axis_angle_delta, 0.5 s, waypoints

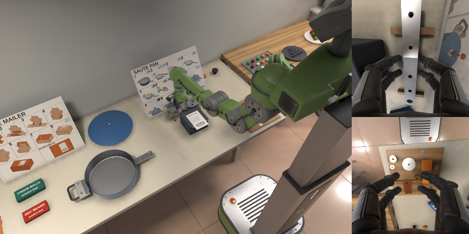R 329 -116 958, 0 0 -100, 0 100 0, 43, tips 18 -30 146, 18 30 147, -18 30 147, -18 -30 147. L 584 261 840, -13 -1 -99, 99 3 -13, 34, tips 18 24 147, 18 -26 146, -18 -26 146, -18 27 146. Base. Camera -344 764 2041, 57 -28 -77, -48 -88 -3

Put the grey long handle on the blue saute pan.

right position: 0.0 0.0 0.0; gripper: 4.4; thumb: 0.0 0.0 0.0; index: 0.0 0.0 0.0; middle: 0.0 0.0 0.0; ring: 0.0 0.0 0.0
left position: 0.0 0.0 0.0; gripper: 3.0; thumb: 0.0 -0.2 0.0; index: 0.0 0.3 0.0; middle: 0.0 0.3 0.0; ring: 0.0 -0.8 0.1
base: 0.0 0.0 0.0
